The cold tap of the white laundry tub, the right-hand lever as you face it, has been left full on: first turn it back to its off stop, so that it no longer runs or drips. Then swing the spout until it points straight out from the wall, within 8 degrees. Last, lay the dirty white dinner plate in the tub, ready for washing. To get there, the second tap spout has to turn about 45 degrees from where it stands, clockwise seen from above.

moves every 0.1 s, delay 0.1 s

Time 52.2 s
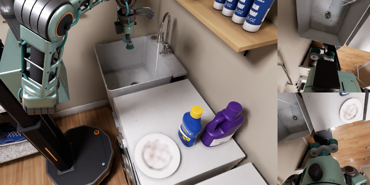C548 R492605413500600500533500406040e451544352 L472627535500600500534500406040e417548484

hold
R500501500 L500501500
R500505500e500505500 L500505500e500505500
R500510500e500510500 L500510500e500510500
R500514500e499515500 L500514500e499515500
R500517500e499518500 L500517500e499518500
R500521500e501521500 L500521500e501520500
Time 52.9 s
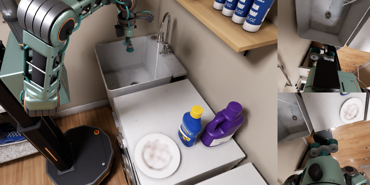C548 R492610413500600500533500406040e451550352 L472632535500600500534500406040e417555484

R500525500e503522498 L500525500e502521499
R500525500e503522498 L500525500e502521499
R500521500e501520499 L500521499e500520500
R500519500e500519500 L500519499e500519500
R499519500e500519500 L499519500e500520500
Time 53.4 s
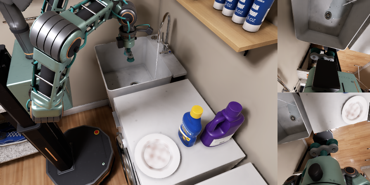C548 R492623413500600500533500406040e452562351 L472645535500600500533500406040e418566484

R499519500e499520500 L499519500e500520500
R500519500e500520500 L500519500e500520500
R500519500e500520500 L501519500e500520500
R500520500e500520500 L500520500e500520500
R500520500e499520500 L500520500e500520500
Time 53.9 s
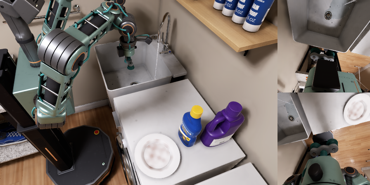C548 R492634413500600500533500406040e452573351 L472656535500600500533500406040e418577484

R500520499e500520500 L500520500e500520500
R500519500e500520500 L500519500e500519500
R500520500e500520500 L500520500e500520500
R500521500e500521500 L500521500e500520500
R500519500e499520500 L500519500e499520500
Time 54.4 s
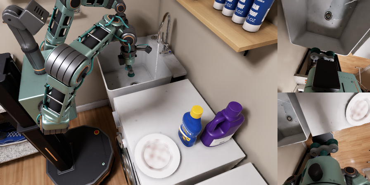C548 R492645413500600500533500406040e452584351 L472667535500600500533500406040e418589484

R500520500e500520500 L499519500e500520500
R499520500e500520500 L499519500e500520500
R499520500e500520500 L500520500e500520500
R500519500e500520500 L500520500e500520500
R500519500e500520500 L500520500e500520500
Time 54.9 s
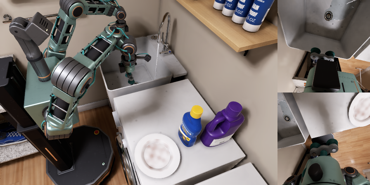C548 R492656413500600500533500406040e452595351 L471678535500600500533500406040e418600484

R500519500e499520500 L500519500e500520500
R500519499e498520500 L500518499e499520500
R500516500e497519502 L500515499e498519500
R500511500e497515502 L500511500e498516500
R500506500e498509501 L500507501e499509501
